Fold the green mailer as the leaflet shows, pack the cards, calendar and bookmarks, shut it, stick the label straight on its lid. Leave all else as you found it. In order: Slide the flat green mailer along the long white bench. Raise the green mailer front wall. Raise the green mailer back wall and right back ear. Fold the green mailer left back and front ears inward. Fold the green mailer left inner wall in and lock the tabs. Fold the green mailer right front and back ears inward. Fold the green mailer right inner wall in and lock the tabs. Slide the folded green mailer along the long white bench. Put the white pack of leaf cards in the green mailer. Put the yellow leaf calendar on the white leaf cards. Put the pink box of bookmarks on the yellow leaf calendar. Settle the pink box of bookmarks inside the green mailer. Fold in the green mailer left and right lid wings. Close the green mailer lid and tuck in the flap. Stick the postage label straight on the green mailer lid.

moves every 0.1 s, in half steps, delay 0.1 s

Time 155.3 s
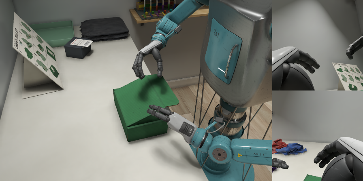C538 R511629433513564424405486472051t515514624i521580626m504580625e537629545 L518648401443533575568571519078t515500624i521407625m504407626e624627350

L506500554
L505496552
L502484542
L498470530
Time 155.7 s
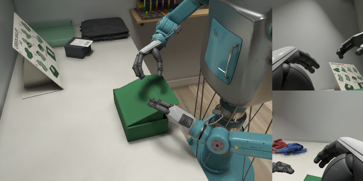C538 R511629433513564424405486472051t515514624i521580626m504580625e537629545 L519648411443533575568571520078t515500624i521407625m504407626e625631355

L491458515
L486450501
L481448495
L477452493
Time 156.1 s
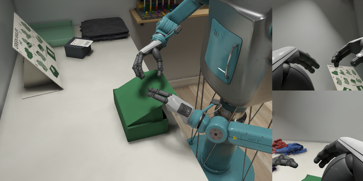C538 R511629433513564424405486472051t515514624i521580626m504580625e537629545 L517640414443534575568571519078t515500624i521407625m504407626e625631355

L474458492
L477464493t500499500
L486478495
L494492499
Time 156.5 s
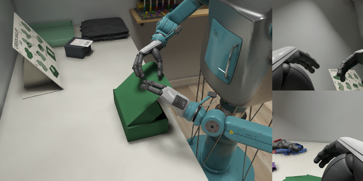C538 R511629433513564424405486472051t515514624i521580626m504580625e537629545 L512631413443534575568571519078t515500624i521407625m504407626e620630352

L500498500
hold
Rt501499500 L503504500
L512518503
